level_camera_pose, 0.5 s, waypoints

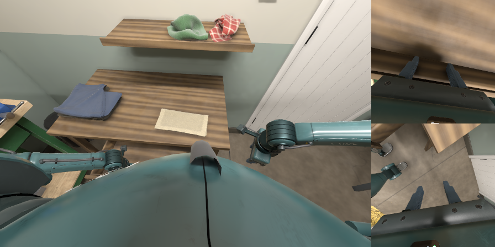R 260 511 219, 7 98 16, 40 -17 90, 50. L -261 691 183, 1 100 0, 100 -1 -9, 70. Base. Head 6 54. Camera 1391, 0 81 58, 100 0 0
R565628305507598516540483590050 L435673296501600500600499491070 B500500500 E500500

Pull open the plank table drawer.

L435673299501600500600499491070 B483500500
